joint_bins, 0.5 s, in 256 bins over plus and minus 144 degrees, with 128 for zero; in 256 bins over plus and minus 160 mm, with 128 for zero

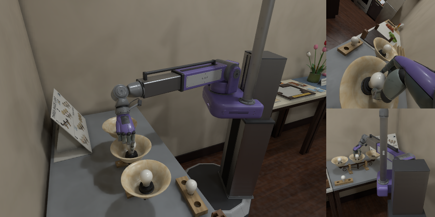R joints -32 89 189 36 -81 -80, 570 453 191, 0 0 -100, -32 95 0, 24, tips 14 18 123, 15 77 123, 6 36 87, -8 31 79, -18 32 70. Torso joints 703. Base. Camera 447 1177 726, -2 -90 -44, -100 2 1

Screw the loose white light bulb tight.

126 128 80 119 146 158 18 130 141 123 130 110 125 128 126 123 128 127 124 130 127 123 128 128 128 128
